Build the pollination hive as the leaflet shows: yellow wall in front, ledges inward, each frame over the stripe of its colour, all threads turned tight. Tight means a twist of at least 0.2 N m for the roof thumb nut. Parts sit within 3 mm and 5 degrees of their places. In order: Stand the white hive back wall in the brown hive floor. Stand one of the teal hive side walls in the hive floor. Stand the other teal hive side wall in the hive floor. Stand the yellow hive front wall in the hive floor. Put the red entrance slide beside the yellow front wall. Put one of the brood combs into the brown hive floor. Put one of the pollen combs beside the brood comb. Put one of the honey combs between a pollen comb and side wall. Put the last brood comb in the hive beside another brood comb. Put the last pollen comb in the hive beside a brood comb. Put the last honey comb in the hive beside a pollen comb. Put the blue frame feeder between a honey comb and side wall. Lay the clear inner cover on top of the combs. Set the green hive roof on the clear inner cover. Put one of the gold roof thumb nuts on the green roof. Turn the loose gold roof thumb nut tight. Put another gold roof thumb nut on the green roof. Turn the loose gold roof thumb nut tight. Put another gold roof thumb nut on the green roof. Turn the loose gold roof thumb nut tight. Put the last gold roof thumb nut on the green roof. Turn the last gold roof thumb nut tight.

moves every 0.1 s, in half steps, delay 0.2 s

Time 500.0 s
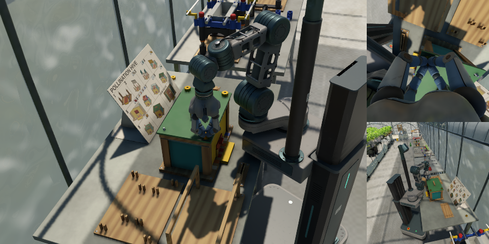C539 R509712498500600500432500573008t500486654i513500654m500513654r486500654e568635538

hold
hold
hold
hold
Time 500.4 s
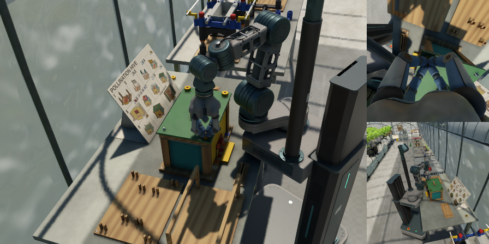C539 R509712498500600500431500572008t500486654i513500654m500513654r486500654e568635538

R500500500500512500500
R500500500500524500500
R500500500500528500500
R500500500500528500500
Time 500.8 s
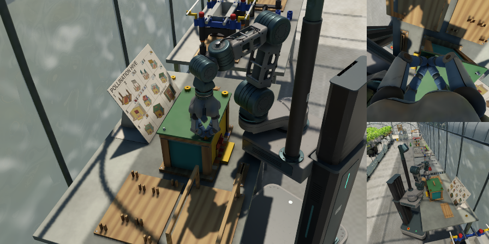C539 R509712498500600500437500577008t500486654i513500654m500513654r486500654e568635537

R500500500500520500500
hold
hold
Rm500467474r533500474
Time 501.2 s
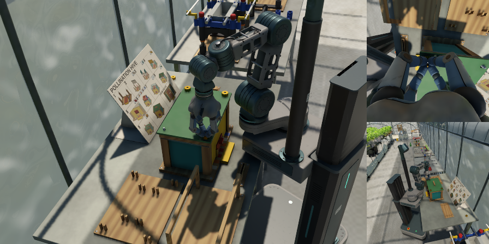C539 R509712498500600501446500584008t500486654i513500654m500513654r486500654e569635537

Rt500514491i476500483m500476483r524500483
Rt500500499i496500496m500496496r505500496
Rt500489503i511500503m500511503r490500503
Rt500487504i514500504m500514504r487500504
Rt500486504i515500504m500515504r485500504
Rt500494502i507500502m500507502r491500503
Rt500499500r497500500
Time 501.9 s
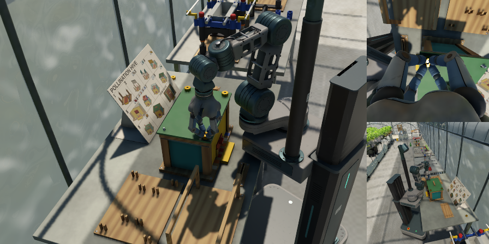C539 R509712498500600500447500585027t500476657i522500657m500522657r478500657e569635537

R502498499t500498500i503500500m500503500r497500500
R502490499
R500478500r498500500
R500462500
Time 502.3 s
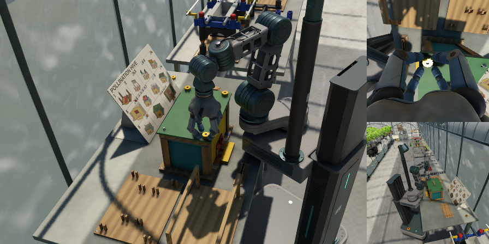C539 R509711498500600501447500585037t500472658i528500658m500527658r472500658e569635537

R500454500
R500458500
R500470500
R500486500
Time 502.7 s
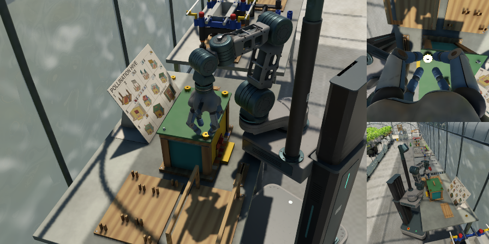C539 R509703498500600500447500585040t500470658i530500658m500529658r471500658e570635537

R500496500
hold
hold
B499500499
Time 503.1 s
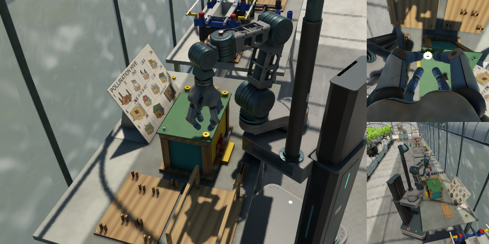C539 R509701498500600500447500585040t500470658i530500658m500529658r471500658e570635537

B493500491
B483500475
R503500501 B471501457
B462502444
B456503437
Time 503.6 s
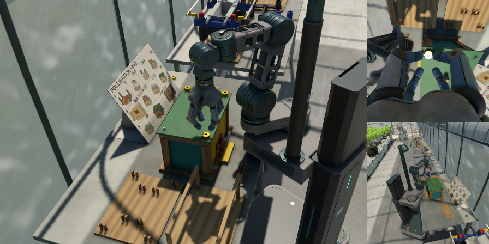C539 R511701499500600500451500587040t500470658i530500658m500529658r471500658e575635534

B454503436
B456503440
B462502448
B471501460
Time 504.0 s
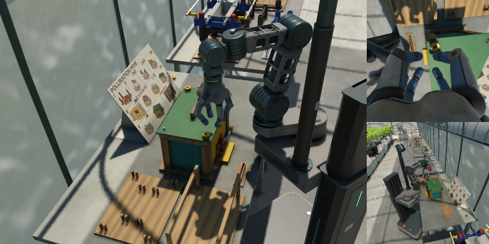C539 R519701503500600500469500595040t500470658i530500658m500529658r471500658e589635525

B482501476
R498500501 B495500491
B510500498
B524500497
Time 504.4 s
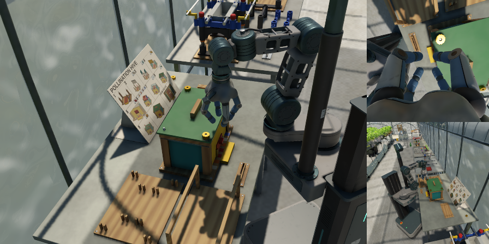C539 R524701504500600501480499598040t500470658i530500658m500529658r471500658e594635520

B536500493
B547500490
B555500488
B558499487
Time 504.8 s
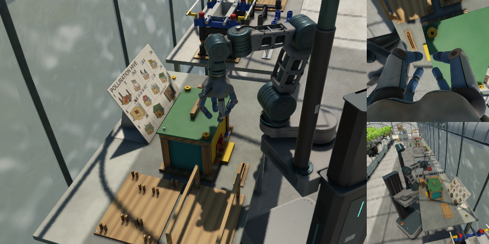C539 R519701516500600501481499598040t500470658i530500658m500529658r471500658e588635534

B558499487
B556499490
B549500493
B539500494
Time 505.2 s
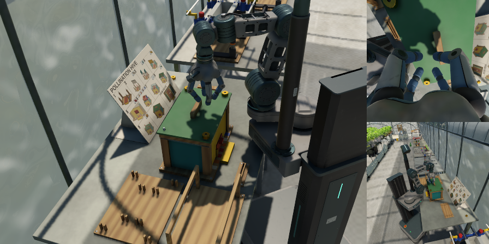C539 R509701544500600500484500599040t500470658i530500658m500529658r471500658e579635559

B527500495
B513500497
hold
hold
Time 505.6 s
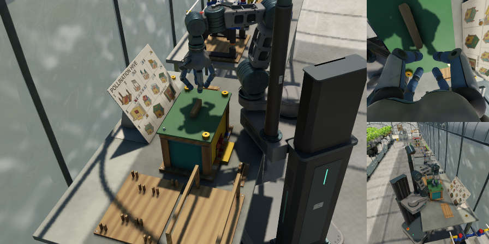C539 R504701560500600500486500599040t500470658i530500658m500529658r471500658e575635571

hold
hold
R497504519500496500500t500499500i501500500m500501500r499500500 B500500500
R492508538500490500500
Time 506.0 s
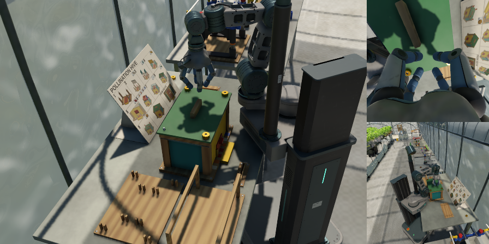C539 R504701560500600500486500599040t500470658i530500658m500529658r471500658e575635571

R485514569500480500500
R479518591500474500500
R477524602500470500500
R474530606500468500500
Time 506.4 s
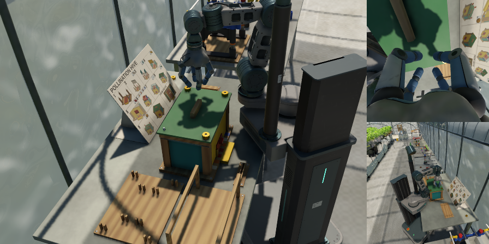C539 R502703570500600500476500597042t500469658i530500658m500530658r470500658e573634574

R473534604500466500500
R473534604501464502500
R473536604501464502500
R473538604501462502500
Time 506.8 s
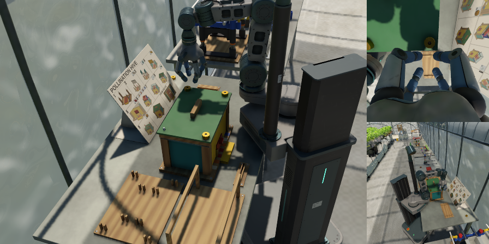C539 R496709592501600500453501588042t500469658i530500658m500530658r470500658e565633582

R473538604501460502500
R473536604503460501500
R475534603503460501500
R473534604501460502500
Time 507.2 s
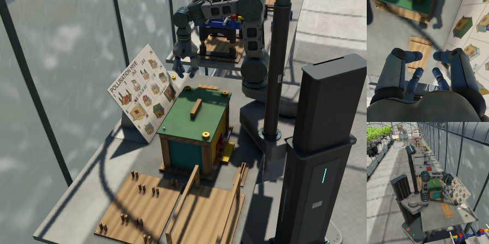C539 R490717615500600499430501572042t500469658i530500658m500530658r470500658e555634594

R473536604501460502500
R473538604503464501500
R470542601503468501500
R469544599501472502500
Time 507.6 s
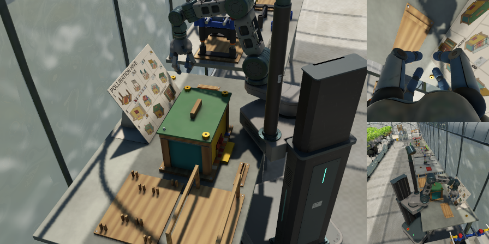C539 R485725637500600499413501548042t500469658i530500658m500530658r470500658e545639607

R468548597501476502500
R466550596503480501500
R464554592503484501500
R465560588501486502500
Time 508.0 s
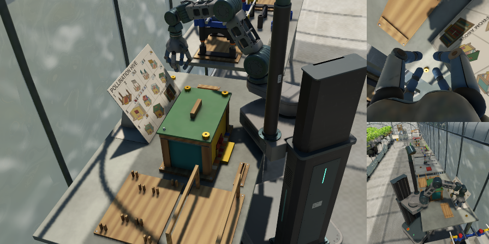C539 R479735658500600499405501530042t500469658i530500658m500530658r470500658e535651621

R466566581501490502500
R468568569503494501500
R475560545503496501500
R486546523
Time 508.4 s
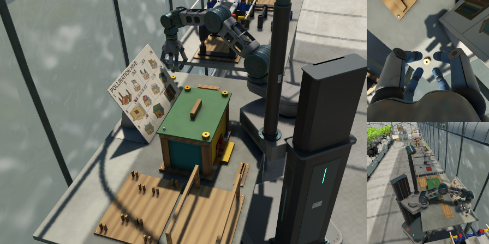C539 R472748676500600499402501521042t500469658i530500658m500530658r470500658e526671633

R495524509
hold
hold
hold
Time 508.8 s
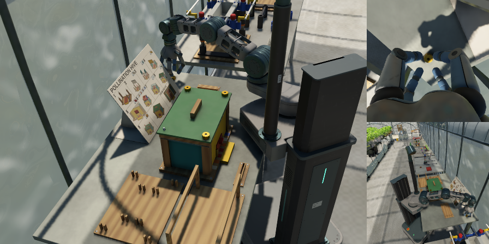C539 R470756681500600500402500520042t500469658i530500658m500530658r470500658e524678635

R497510499
R497520499
R498528501
R500530500t500507500i493500500m500494500r507500500
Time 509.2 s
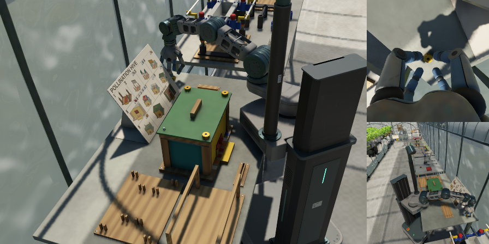C539 R469757681500600500402500520042t500469658i530500658m500530658r470500658e523678635

R500528500t500513500i487500500m500488500r513500500
R500524500t500513500i487500500m500488500r513500500
R500514500t500513500i487500500m500487500r513500500
Rt500502498i497500498m500497498r503500498
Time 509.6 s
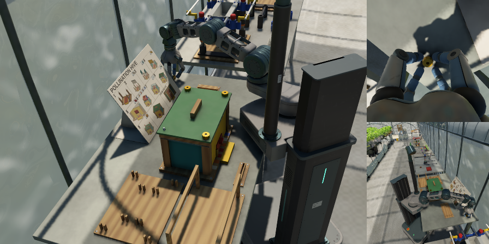C539 R469763681500600500402500520027t500478658i523500658m500523658r477500658e523681636

Rt500505495i491500494m500491494r509500494
Rt500509493i485500490m500485490r515500490
R500504500
R500488500i486500493
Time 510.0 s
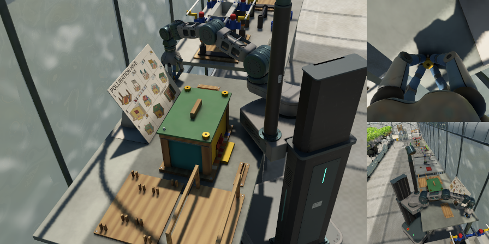C539 R469764681500600500402500520022t500480657i521500658m500521658r479500658e523681636

R501470497500498500500
R510452483500486500500
R525444462500472500500
R535434443500458500500
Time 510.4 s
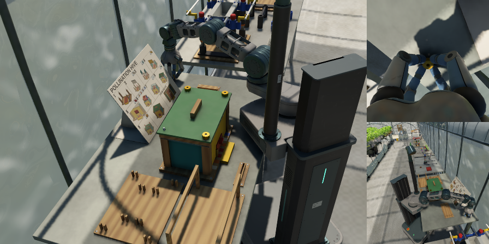C539 R469760680500600500402500518021t500480657i520500657m500521657r480500657e524676635

R541428431500450500500
R540426423499444498500
R538428420499442498500
R537430416497440499500
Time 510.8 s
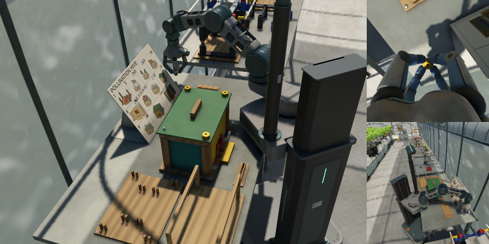C539 R477746668499600501401499487021t500480657i520500657m500521657r480500657e534655626

R534432413497438499500
R528436409499438498500
R519442404499436498500
R513448400499436498500
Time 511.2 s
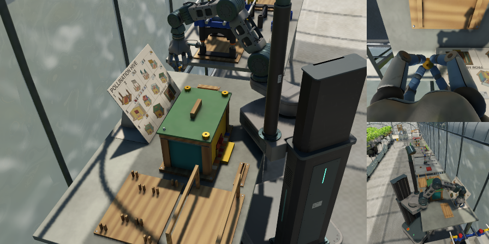C539 R484732650499600501416499446021t500480657i520500657m500521657r480500657e546642615

R508452397498434496500
R497458393499434498500
R490464390499434498500
R485472389499436498500
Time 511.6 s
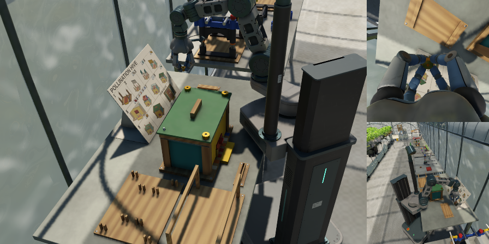C539 R487721629500600501450500413021t500480657i520500657m500521657r480500657e554637605

R481476391497438499500
R477478391497438499500
R475478391500436500500
R479482390500436500500
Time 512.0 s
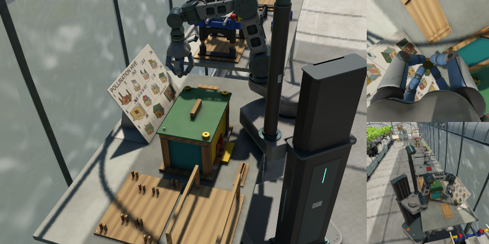C539 R483715606500600500495500400021t500480657i520500657m500521657r480500657e553636597

R485484389500436500500
R487488389499434498500
R487490389497434499500
R487490389498434501500
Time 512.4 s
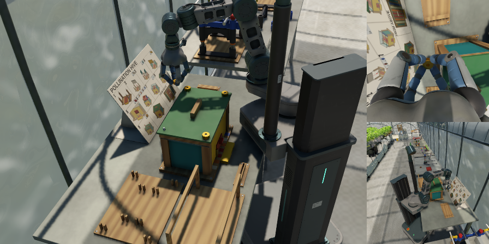C539 R479711582500600501542501409021t500480657i520500657m500521657r480500657e549636589

R487490389500436500500
R487490389500436500500
R484492388500434500500
R485492389498434501500
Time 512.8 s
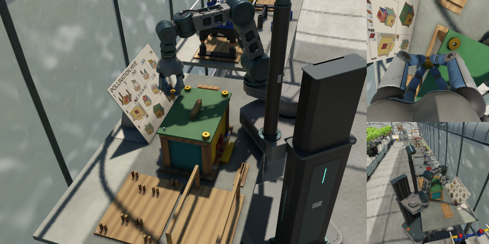C539 R476709558500600501580500439021t500480657i520500657m500521657r480500657e543637580

R487492389498436501500
R487494389498436501500
R488494391500436500500
R487496399500442500500
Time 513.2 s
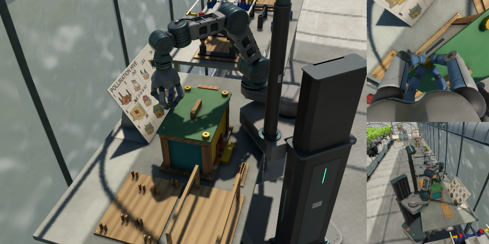C539 R473708535500600500599500484021t500480657i520500657m500521657r480500657e535641567

R488500412498450501500
R493506440498464501500
R495510467499480503500
hold
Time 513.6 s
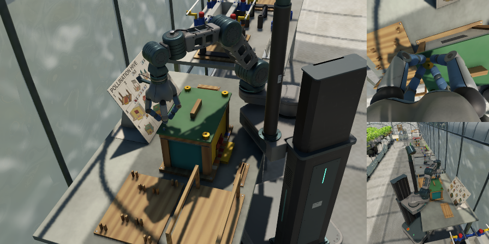C539 R471707514501600500597499524021t500480657i520500657m500521657r480500657e529645555

R501502497500498500500
hold
hold
R498508501i485500492m500485492r516500492
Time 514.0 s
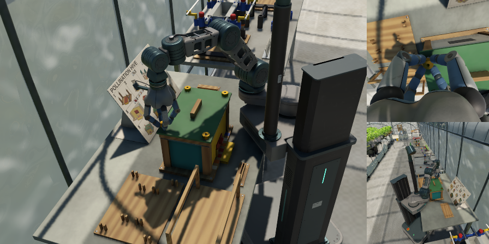C539 R470709511500600500595500530021t500480657i520500657m500521657r480500657e529646554

R499516503i484500491m500483491r517500491
R501520502t500510495
R501518502500506500500
R500512500500528500500
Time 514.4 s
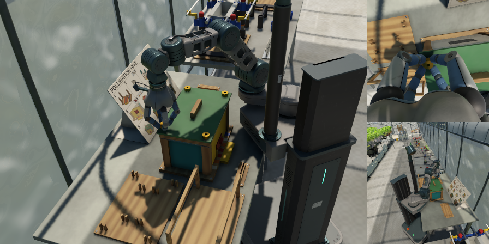C539 R470711512500600500595500530021t500480657i520500657m500521657r480500657e528646554

R500506500500556500500
R502500499500586500500
R502500499500608500500
R500500500500620500500
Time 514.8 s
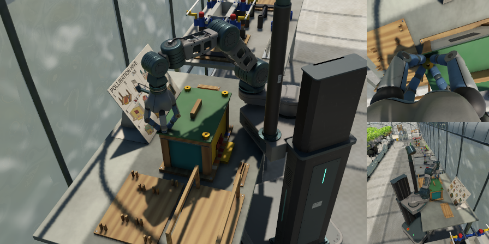C539 R470713512500600500600500502021t500480657i520500656m500520656r480500657e528646554

R500500500500622500500
R500500500500622500500
R502500499500622500500
R500500500500622500500
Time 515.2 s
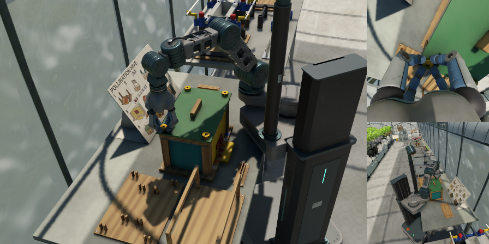C539 R470713512500600500566500425021t500480657i520500656m500521656r480500657e529644553

R500500500500622500500
R500498500500622500500
R500498500500622500500
R500500500500622500500
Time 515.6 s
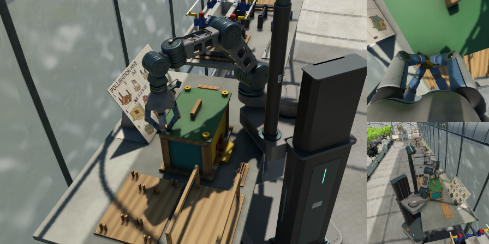C539 R470713512500600500483500401021t500480657i520500656m500521656r480500657e530643552

R500500500500622500500
R500498500499622498500
R500498500498622501500
R500498500500622500500
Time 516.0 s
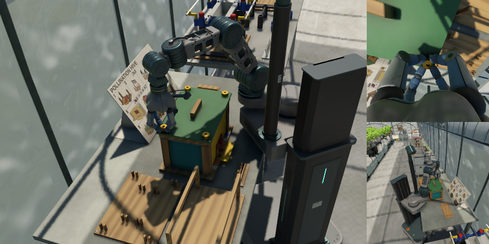C539 R470713512500600500412500452021t500480657i520500656m500521656r480500657e531642551

R500498500500622500500
R500498500500622500500
R500498500498622501500
R500498500498622501500
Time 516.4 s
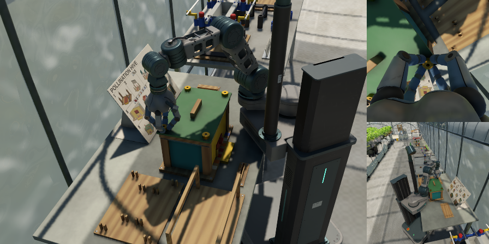C539 R470713512500600500408500538021t500480657i520500656m500520656r480500657e531641549

R500498500500622500500
R500498500500622500500
R501498502500622500500
R501498502500622500500
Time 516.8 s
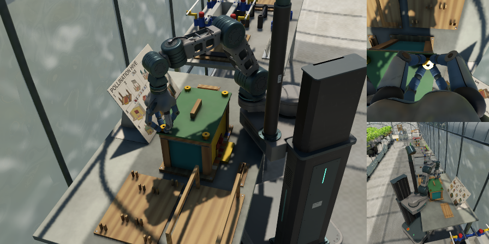C539 R470713512500600500472500596021t500480657i520500656m500520656r480500657e533640547

R500498500500618500500t500507497i488500494m500487494r513500493
R500498500500600500500t500502499i496500498m500496498r505500498
R501498502500570500500t500499500i501500500m500501500r499500500
R501498502501516502500t500497500i503500500m500503500r497500500
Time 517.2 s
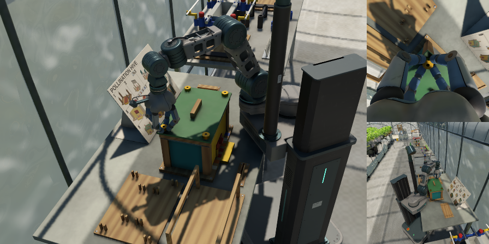C539 R470713512500600500555500584021t500480657i520500656m500521657r480500657e534639545

R500498500501462502500t500496500i504500500m500504500r496500500
R502500499500420500500
R501500502502396499500t500497500i503500500r497500500
R501500502500388500500t500497500i502500500m500502500r497500500
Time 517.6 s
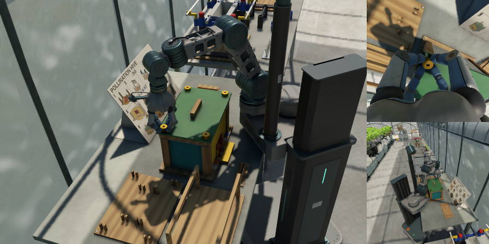C539 R470713512500600500555500584029t500476657i524500657m500524657r476500657e534639545

R500500500500386500500i502500500
R500500500500384500500
R500500500500384500500i501500501m500501501
R500498500500386500500i501500501
